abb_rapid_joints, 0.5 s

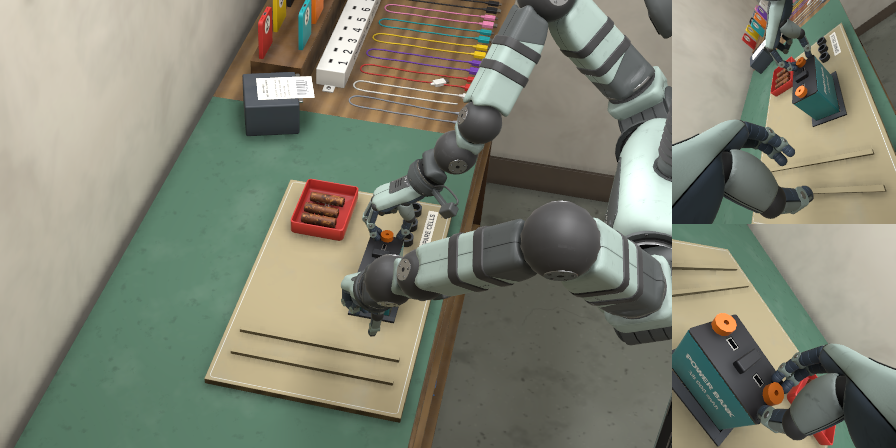R joints 139 4 41 120 38 12 10, 477 -47 962, 0 0 -100, 99 11 0, 25, tips 13 20 104, 20 59 105, 5 58 105, -9 36 48. L joints 153 31 5 118 -5 -19 -67, 466 191 998, 1 0 -100, -56 83 0, 34, tips 13 -16 104, 20 -63 105, 5 -63 105, -8 -34 55. Torso joints 721. Base. Camera 265 1357 2236, 16 -73 -66, -97 -23 2
T_ROB_R: MoveAbsJ [139.3,3.8,41.2,120.1,37.9,11.5,10.2], vmax, fine, tool0;
T_ROB_R: g_MoveTo 25.2;
T_ROB_R: Set_thumb [13.0,20.5,103.9];
T_ROB_R: Set_index [20.5,59.0,105.4];
T_ROB_R: Set_middle [4.8,57.6,104.8];
T_ROB_R: Set_ring [-8.8,35.6,47.8];
T_ROB_L: MoveAbsJ [153.2,30.6,5.1,117.6,-5.2,-19.4,-67.3], vmax, fine, tool0;
T_ROB_L: g_MoveTo 33.9;
T_ROB_L: Set_thumb [12.5,-16.1,104.2];
T_ROB_L: Set_index [20.0,-62.6,105.3];
T_ROB_L: Set_middle [5.3,-62.6,105.1];
T_ROB_L: Set_ring [-8.2,-34.1,55.1];
Set_torso [721.5];
Set_base [0.0,0.0,0.0];

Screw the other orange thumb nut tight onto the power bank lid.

T_ROB_R: MoveAbsJ [135.0,18.5,28.5,110.0,-0.3,-13.2,-63.3], vmax, fine, tool0;
T_ROB_R: g_MoveTo 27.5;
T_ROB_R: Set_thumb [13.0,19.2,104.4];
T_ROB_R: Set_index [20.5,58.4,105.3];
T_ROB_R: Set_middle [4.8,59.9,105.8];
T_ROB_R: Set_ring [-8.8,33.7,54.3];
T_ROB_L: MoveAbsJ [153.3,30.7,5.0,117.6,-5.2,-19.6,-67.3], vmax, fine, tool0;
T_ROB_L: g_MoveTo 33.8;
T_ROB_L: Set_thumb [12.3,-15.9,104.2];
T_ROB_L: Set_index [20.0,-62.1,105.2];
T_ROB_L: Set_middle [5.3,-62.6,105.0];
T_ROB_L: Set_ring [-8.2,-33.8,54.5];
Set_base [-0.1,-0.1,0.0];
